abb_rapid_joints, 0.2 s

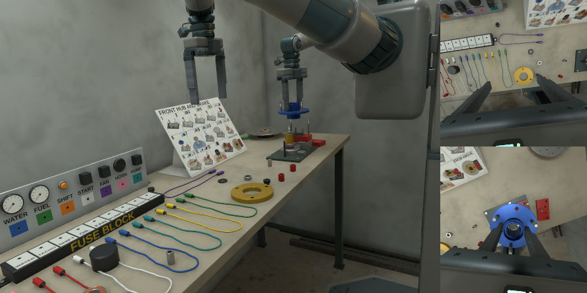R joints 113 52 -109 133 -80 80 108, 444 -243 210, 0 0 -100, -50 -86 0, 59. L joints 137 55 -124 121 -65 84 -124, 482 311 319, 0 0 -100, 0 -100 0, 128. Torso joints 705. Base. Camera -67 1048 394, 57 -79 -24, -82 -56 -9
T_ROB_R: MoveAbsJ [112.9,52.4,-109.1,133.2,-80.4,80.4,108.0], vmax, fine, tool0;
T_ROB_R: g_MoveTo 58.6;
T_ROB_L: MoveAbsJ [137.0,54.9,-123.9,120.6,-65.0,83.5,-123.5], vmax, fine, tool0;
T_ROB_L: g_MoveTo 128.0;
Set_torso [705.3];
Set_base [0.0,0.0,0.0];

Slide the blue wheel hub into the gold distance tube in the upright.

T_ROB_R: MoveAbsJ [111.2,45.2,-108.4,133.0,-81.1,77.6,114.7], vmax, fine, tool0;
T_ROB_R: g_MoveTo 48.3;
T_ROB_L: MoveAbsJ [137.0,55.0,-123.8,120.7,-65.0,83.5,-123.5], vmax, fine, tool0;
Set_base [-0.2,-0.2,0.0];
